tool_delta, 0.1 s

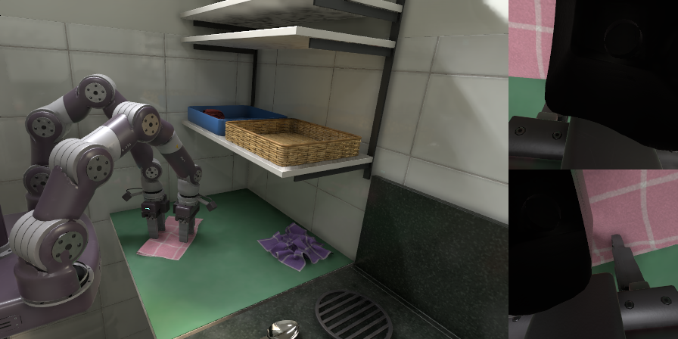R -196 561 908, -5 100 0, 18 1 98, 44. L -299 561 920, 5 100 -2, -14 -1 -99, 44. Base. Camera 1415, 2 33 95, 100 -6 0

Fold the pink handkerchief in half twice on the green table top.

R496500502501517500499 L497500503501493500500 B500500500
